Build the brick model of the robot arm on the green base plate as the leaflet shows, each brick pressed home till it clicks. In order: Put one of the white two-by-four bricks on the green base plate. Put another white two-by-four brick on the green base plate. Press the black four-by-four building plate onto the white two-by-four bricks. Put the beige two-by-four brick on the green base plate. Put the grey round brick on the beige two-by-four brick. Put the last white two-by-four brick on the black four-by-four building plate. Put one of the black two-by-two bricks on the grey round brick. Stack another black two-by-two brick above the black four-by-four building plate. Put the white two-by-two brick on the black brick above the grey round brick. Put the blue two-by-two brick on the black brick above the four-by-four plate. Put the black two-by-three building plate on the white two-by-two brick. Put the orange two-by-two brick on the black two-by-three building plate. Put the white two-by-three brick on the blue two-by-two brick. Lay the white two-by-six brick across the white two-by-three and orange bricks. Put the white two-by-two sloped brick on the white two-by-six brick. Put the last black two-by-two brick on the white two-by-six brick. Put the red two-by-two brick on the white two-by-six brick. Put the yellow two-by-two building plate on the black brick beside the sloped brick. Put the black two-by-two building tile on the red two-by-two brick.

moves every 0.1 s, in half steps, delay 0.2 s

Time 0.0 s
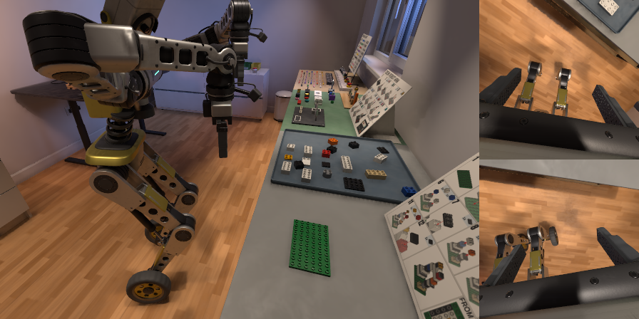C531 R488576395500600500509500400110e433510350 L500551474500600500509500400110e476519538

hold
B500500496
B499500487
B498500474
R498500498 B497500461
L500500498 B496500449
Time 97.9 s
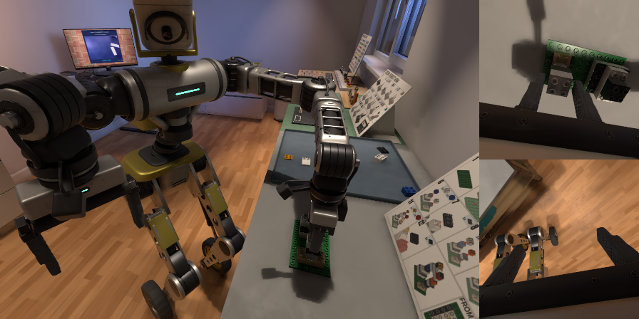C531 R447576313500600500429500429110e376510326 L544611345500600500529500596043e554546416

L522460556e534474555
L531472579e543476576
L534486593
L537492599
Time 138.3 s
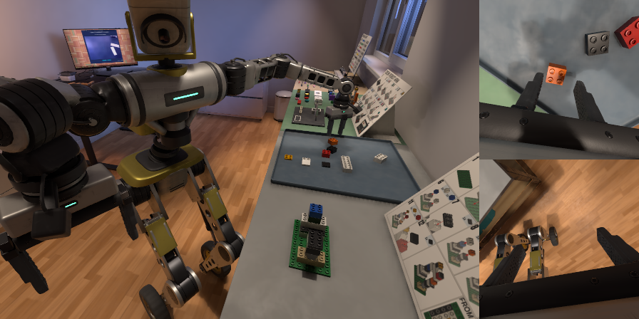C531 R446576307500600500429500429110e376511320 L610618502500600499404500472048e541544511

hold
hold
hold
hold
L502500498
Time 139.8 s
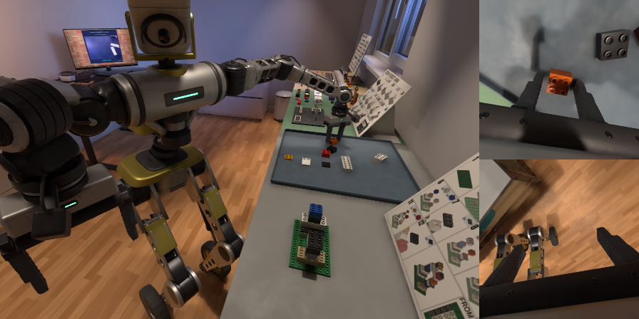C531 R446576307500600500429500429110e376511320 L610626502500600500404500472048e543545509

L500500500500500500472
hold
hold
hold
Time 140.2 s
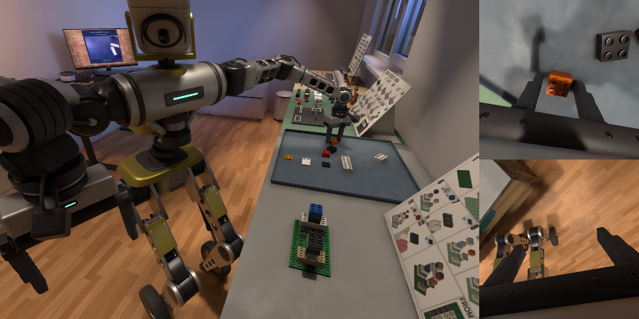C531 R446576307500600500429500429110e376511320 L610626502500600500404500472034e543545509

L500492500
L500476500
L500462500
L500454500
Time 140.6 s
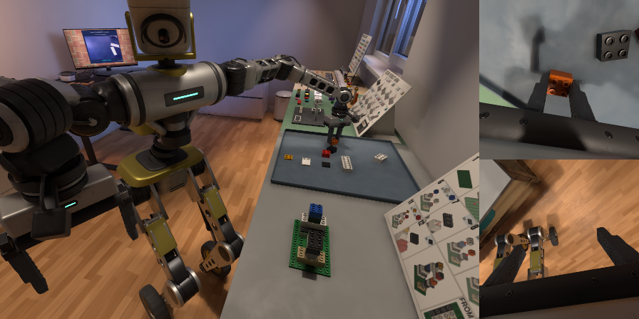C531 R446576307500600500429500429110e376511320 L610625502500600500404500472031e542544510

L500462502
L500482500
hold
L500500500
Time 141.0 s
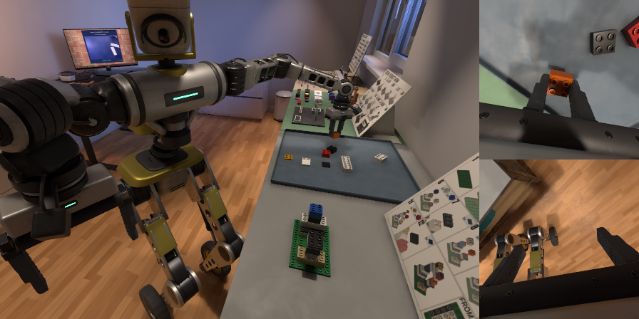C531 R446576307500600500429500429110e376511320 L610616502500600500404500472031e541544511

hold
L495490492
L489470477500502500500
Re500498500 L478462450500506500500e485504512
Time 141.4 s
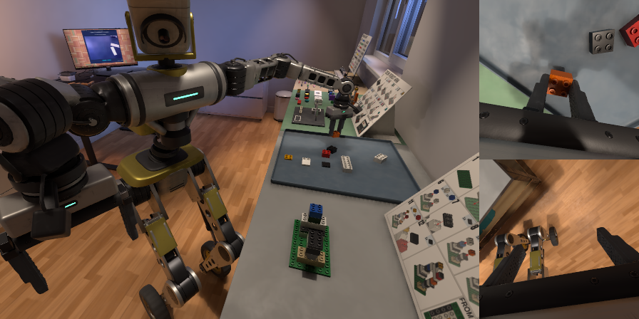C531 R446576307500600500429500429110e376511320 L610616501500600500404500472031e540544512

L467470421500510502500e487506509
L459482404500510502500
L457488398500510500500
L454490396498510500500
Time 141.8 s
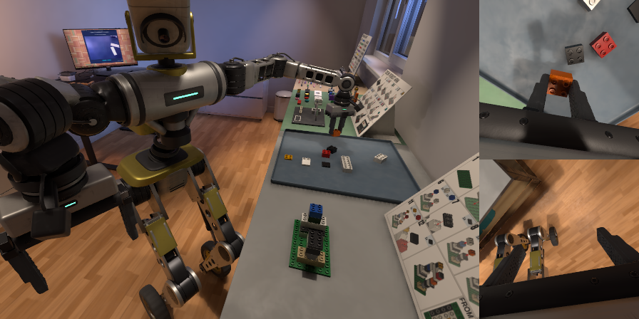C531 R446576307500600500429500429110e376511320 L604609486500600500402500478031e538544514

L454490396498510502500
L454490396500510502500
L454490396500512500500
L456488396498512500500
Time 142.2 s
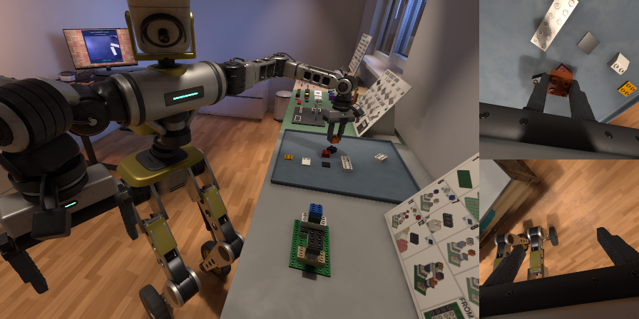C531 R446576307500600500429500429110e376511320 L594607464500600501401500485031e541544511

L456490396498510502500
L454490396500510502500
L455490398500510500500
L457488398498510500500
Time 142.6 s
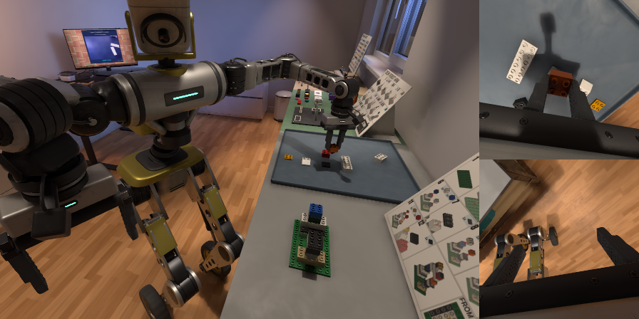C531 R446576307500600500429500429110e376511320 L584604441500600501400500494031e549544504

Re498500500 L456488396498510500500e547494432
L454490396500512500500
L457488398500512500500
L455490398500510502500
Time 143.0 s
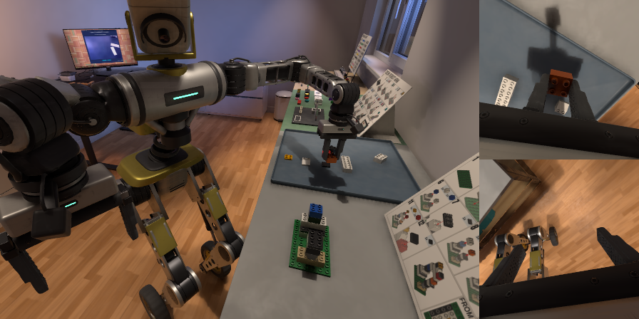C531 R446576307500600500429500429110e376511320 L575602419501600500400501502031e559543489

L457490398498510500500
L456490396498510500500
L454488396500510500500e519490399
L455488398500510500500e513490394
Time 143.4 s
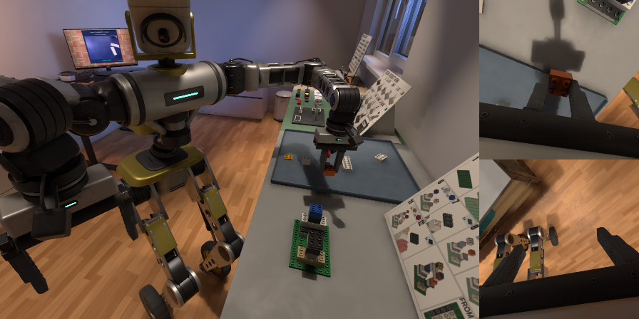C531 R446576307500600500429500429110e376511320 L566600397500600500400500509031e567543469

L457488398498512500500e501492395
Re500502502 L457490398498512500500e494492394
L456490396500510500500
L454486396498510500500
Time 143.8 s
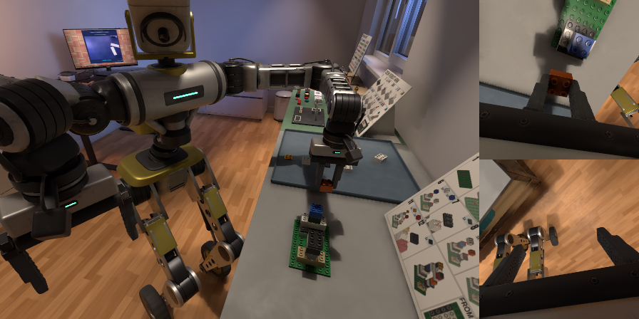C531 R446576307500600500429500429110e376511321 L556598375500600501402500518031e568541445

L455492398498510500500
L459498404498510498500
L465512417500510498500
L475526440
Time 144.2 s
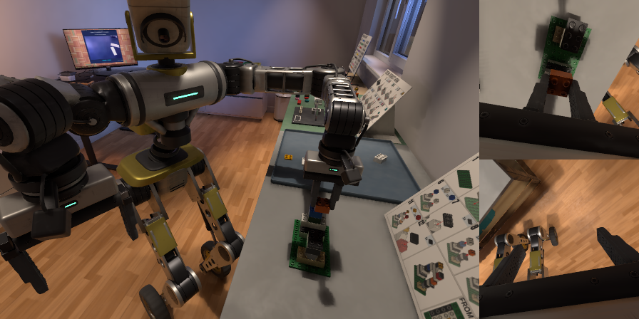C531 R446576307500600500429500429110e376511320 L547596353500600500403500525031e562541423

L489534471498504500500e485510473
L499528492
hold
hold
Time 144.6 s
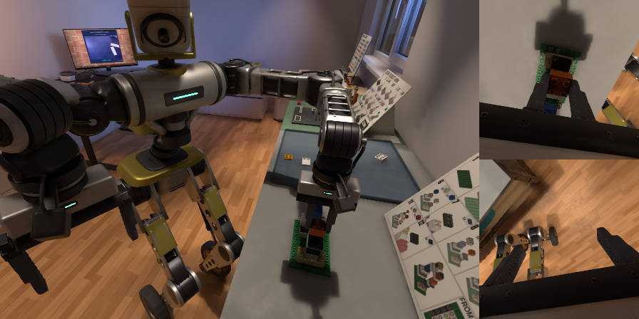C531 R446576307500600500429500429110e376511320 L543601344500600500404500528031e558543415

hold
L500506502
L502512502
L502512502
L500508500
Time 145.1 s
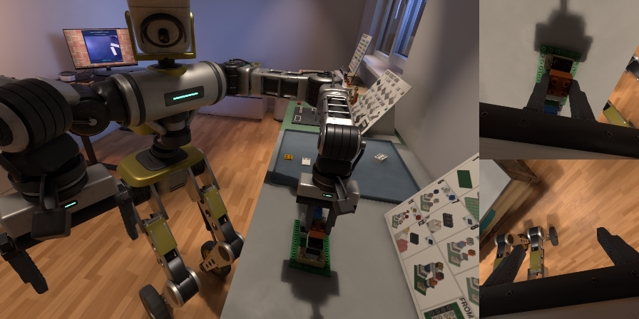C531 R446576307500600500429500429110e376511320 L543602345500600500404500528031e558544415

L500510500
L500514500
L500518500
L500522500
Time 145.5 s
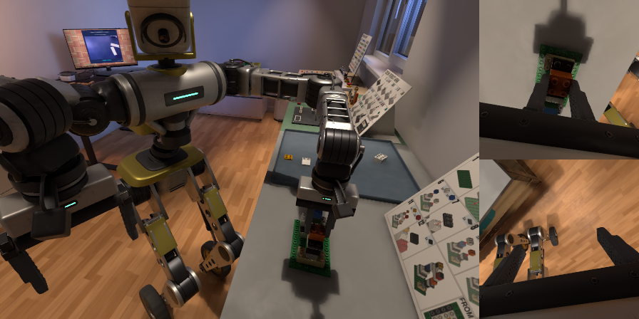C531 R446576307500600500429500429110e376511320 L544604345500600500404500528031e558544415

L500518500
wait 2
L500510500
L500502500
L500500500
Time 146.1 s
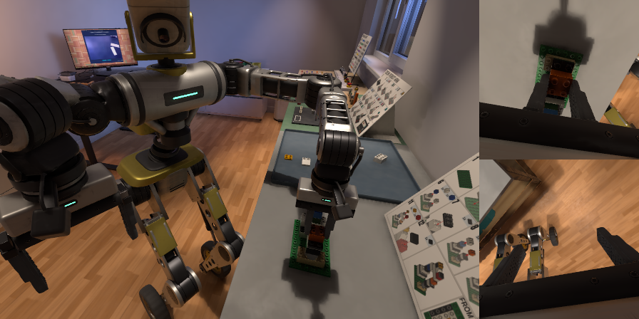C531 R446576307500600500429500429110e376511320 L544605345500600500404500528031e558545415

L500500500500500500515
L500500500500500500512
hold
hold
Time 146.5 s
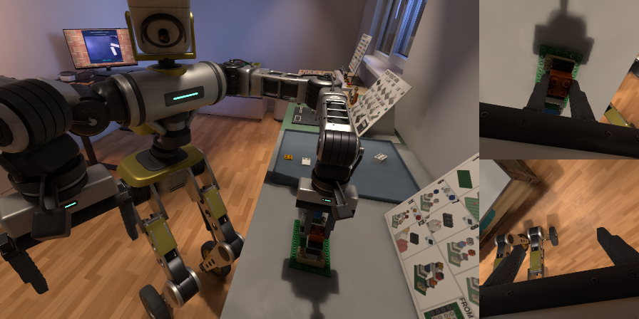C531 R446576307500600500429500429110e376511320 L544605345500600500404500528046e558545415

hold
hold
L500474502
L505452506502502500500
L521454524502504500500
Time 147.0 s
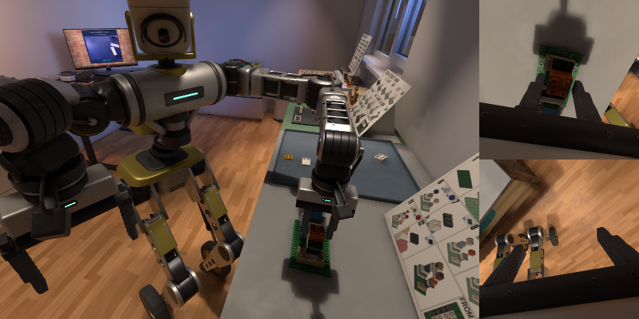C531 R446576307500600500429500429110e376511320 L544604345500600500404500528043e558544416

L541472546504508500505
L558490566506510499500e529488559
L567504575506512497500e530494571
L571512581506512497500e529502577
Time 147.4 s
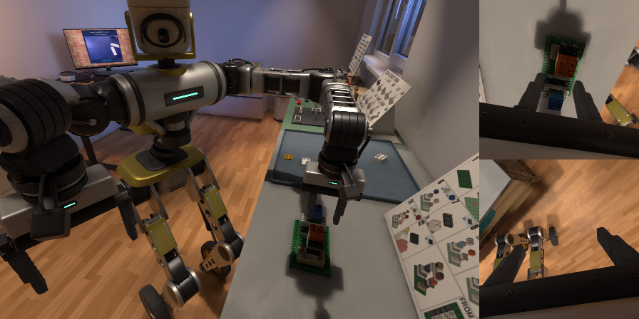C531 R446576307500600500429500429110e376511320 L550596352501600502405500532048e562540424

Re500500500 L571512583506512497500e522504576
L571512583506512497500e518504572
L571514583506512497500e514506571
L573512581506512497500e508500570
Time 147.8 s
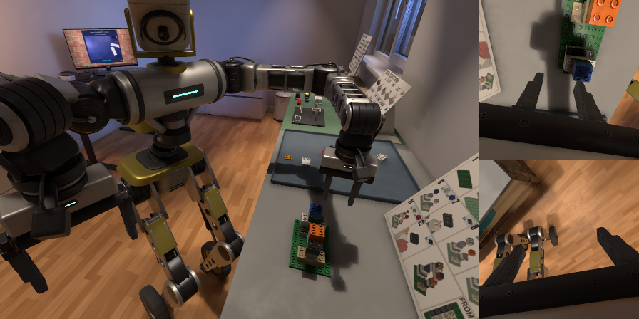C531 R446576307500600500429500429110e376511320 L565598369503600505409500541048e567541440

Re500504502 L571514581506512497500e505502568
L571510581506512497500e501502566
L571510581506512497500
L573514582506512497500
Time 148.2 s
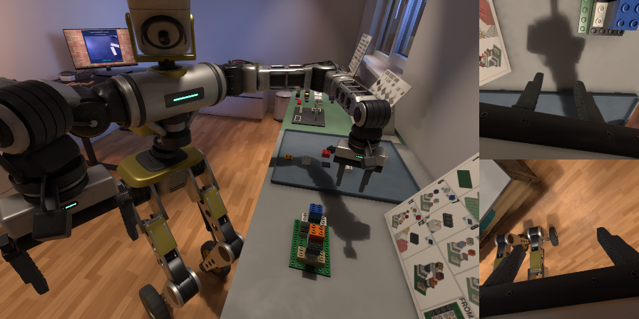C531 R446576306500600500429500429110e376511321 L580601387505599509413500549048e568541455

L573512581506512497500
L571512581506512495500
L571512581504512496500
L573512582504512496500e490496541
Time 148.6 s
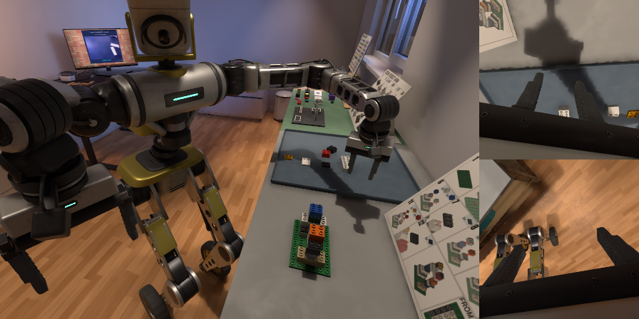C531 R446576307500600500429500429110e376511321 L596603405508599512418499557048e567543467

L573512582506512495500e492496535
L571512581506512495500
L571512581504512496500
L573512581504512496500
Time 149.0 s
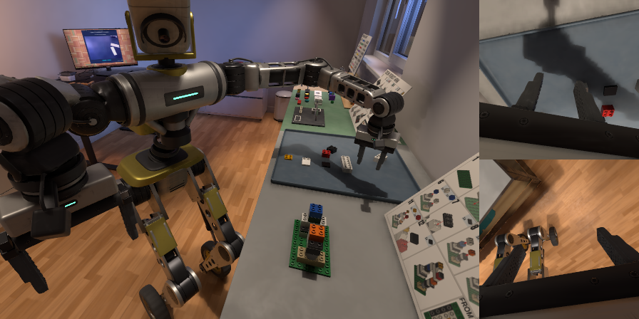C531 R446576307500600500429500429110e376511321 L611606423512598515423500564048e565543475

L573512581506512495500
L571512579506512495500
L571512581503512494500
L573510581503512494500
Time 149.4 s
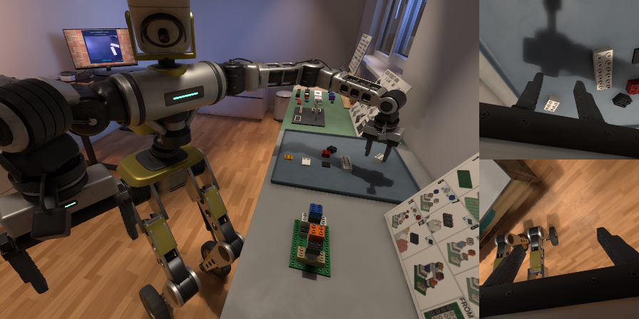C531 R446576307500600500429500429110e376511321 L627609440516597516429499571048e564545478

L573512579504512496500
L566522569504512496500
L555532560503512494500
L536534538
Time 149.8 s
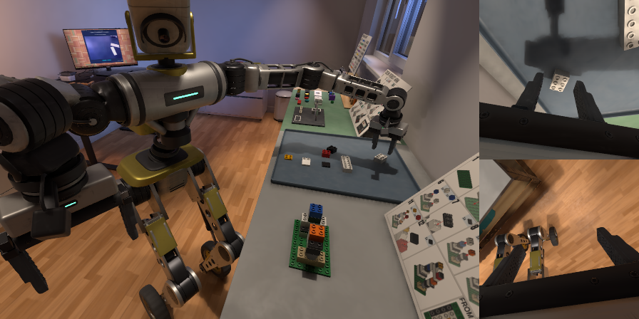C531 R446576307500600500429500429110e376511321 L642612458520596517436500577048e565548474

L518530514502504498500
L506518499
hold
hold
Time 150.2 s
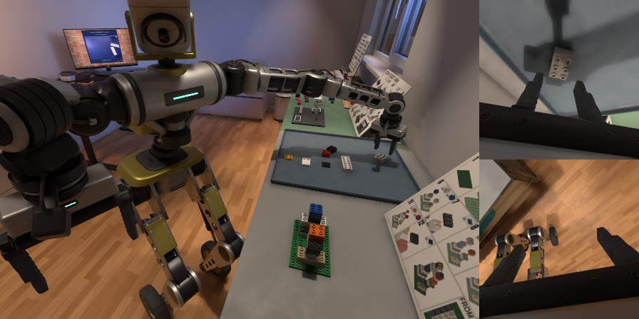C531 R446576307500600500429500429110e376511321 L648618465523596518440500580048e566552469

L500520500
L500538500
L500536498
L500522498
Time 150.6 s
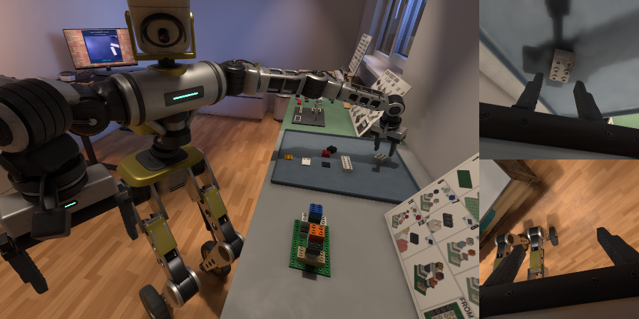C531 R446576307500600500429500429110e376511321 L648621465523596518440500580048e566554467

L498510500
hold
hold
L500500500500500500472
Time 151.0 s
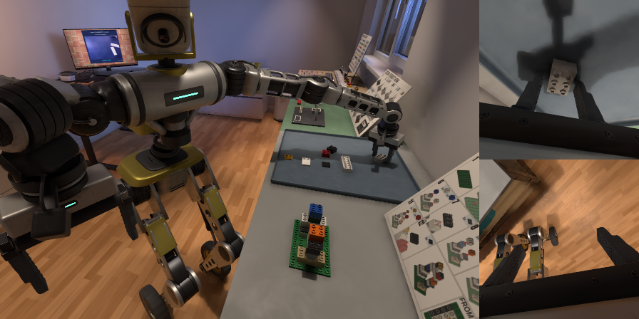C531 R446576307500600500429500429110e376510321 L648625465523596518440500580048e566556466

hold
hold
hold
L500498500
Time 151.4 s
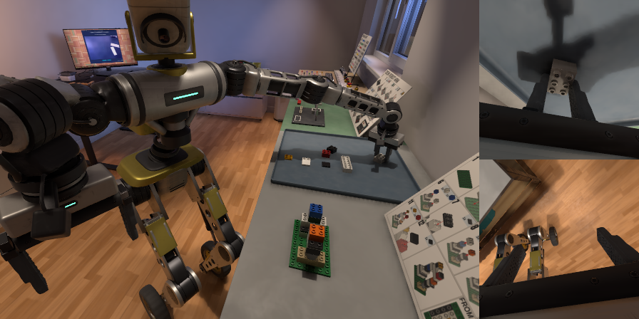C531 R446576307500600500429500429110e376510321 L648625465523596518440500580031e566556466

L500484500
L500468500e502474514
L500458500
L500456500
L500472500
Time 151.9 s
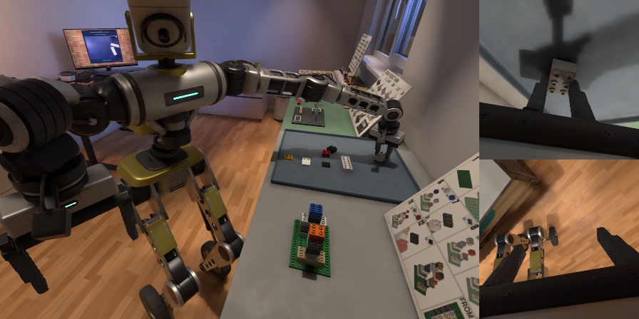C531 R446576307500600500429500429110e376510321 L648621465523596518440500580031e566551468

hold
L500498500
hold
hold
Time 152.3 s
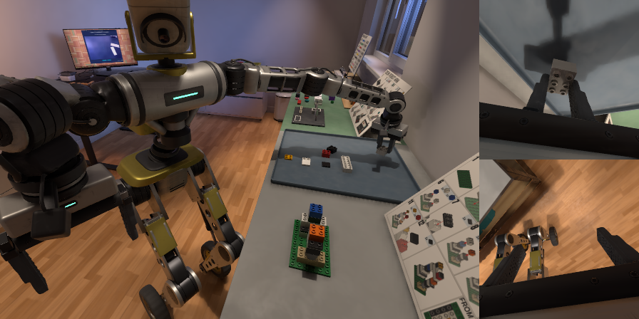C531 R446576307500600500429500429110e376510321 L648616465523596518440500580031e566550470

L491482489500498500500
L475464477500494500500
L453462457500490500500
L435474439500488500500
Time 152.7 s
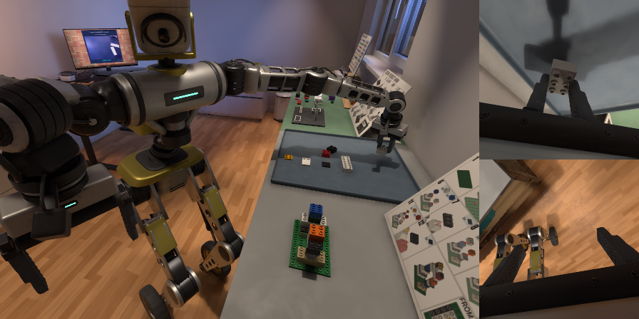C531 R446576307500600500429500429110e376510321 L647613463523596518439500579031e565547474

L426484428500486500500
L423488426500486502500
L423488426498486502500
L423488424498486502500e504490496
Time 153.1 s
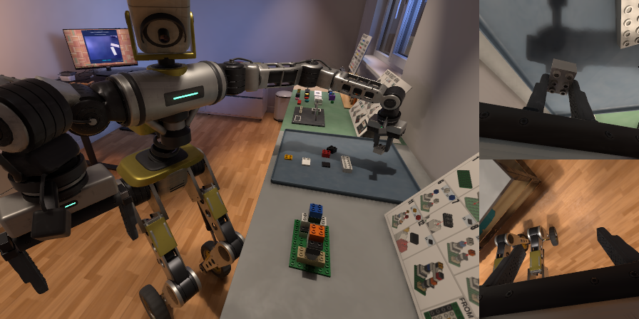C531 R446576307500600500429500429110e376510321 L633608450522595520432500573031e563544481

L421488424500484502500e506490485
L423488424500486502500e506494477
L423488426500486502500e509496471
L423488426500486502500e510496467
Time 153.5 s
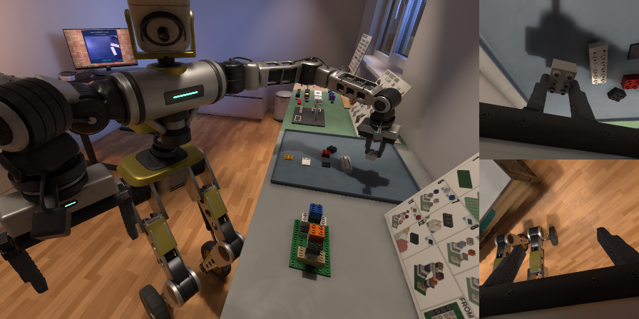C531 R446576307500600500429500429110e376510320 L617605434520596522424500565031e564543479

L423488426500486502500e512496458
L423488426500486502500e511494455
L423488426500486500500e510490449
L423488426500486500500
